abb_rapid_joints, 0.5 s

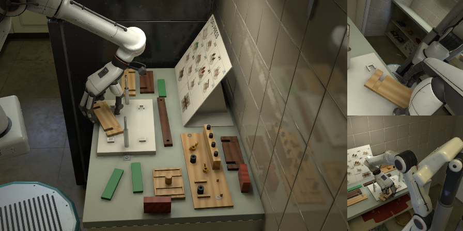R joints 9 24 99 -45 113 134, 471 -117 40, 1 -3 -100, -100 -5 -1, 71, tips 21 21 176, 34 113 178, 9 113 178, -14 57 94, -31 55 84. Torso joints 457. Base. Camera 215 -1247 950, 34 71 -62, 91 -40 3
MoveAbsJ [8.7,24.4,98.8,-45.4,113.2,134.2], vmax, fine, tool0;
g_MoveTo 71.0;
Set_thumb [20.7,20.7,176.3];
Set_index [33.7,113.2,178.0];
Set_middle [9.3,112.9,177.8];
Set_ring [-14.0,57.2,93.9];
Set_little [-30.6,55.0,84.3];
Set_torso [457.1];
Set_base [0.0,0.0,0.0];

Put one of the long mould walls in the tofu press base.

MoveAbsJ [8.7,24.9,99.0,-45.2,112.9,134.4], vmax, fine, tool0;
g_MoveTo 47.7;
Set_thumb [21.7,32.7,176.3];
Set_index [33.7,100.5,178.0];
Set_middle [9.3,104.4,177.8];
Set_ring [-14.1,57.3,94.1];
Set_little [-30.2,55.0,84.3];
